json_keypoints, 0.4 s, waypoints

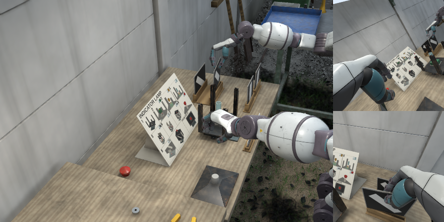R 758 -328 972, 4 41 -91, 100 -1 4, 0, tips 21 47 153, 35 64 155, 9 67 153. L 529 409 1091, 38 -18 -91, -82 38 -42, 37, tips 22 -29 153, 34 -87 155, 9 -87 155. Base. Camera 170 1526 2029, 37 -73 -57, -91 -41 -6
{"right": {"points": [752.5, -377.0, 1081.2, 747.6, -327.8, 971.4, 767.6, -328.0, 972.3], "thumb": [21.1, 47.1, 152.8], "index": [34.7, 64.4, 154.9], "middle": [8.9, 67.2, 153.5]}, "left": {"points": [484.1, 430.5, 1199.8, 505.8, 419.8, 1078.8, 553.0, 397.7, 1102.9], "thumb": [21.7, -29.3, 153.2], "index": [33.6, -86.9, 154.8], "middle": [9.4, -87.3, 154.9]}, "base": [0.0, 0.0, 0.000]}

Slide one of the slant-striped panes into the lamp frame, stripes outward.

{"right": {"points": [676.1, -279.3, 1167.1, 670.7, -230.0, 1057.3, 690.7, -230.1, 1058.1], "thumb": [23.6, 69.6, 144.1], "index": [31.2, 53.4, 150.1], "middle": [8.0, 59.2, 149.4]}, "left": {"points": [483.5, 430.8, 1199.5, 505.3, 420.1, 1078.6, 552.3, 398.1, 1102.5], "thumb": [21.3, -29.0, 154.0], "index": [33.6, -87.4, 154.8], "middle": [9.4, -87.2, 155.0]}, "base": [0.0, 0.1, 0.000]}
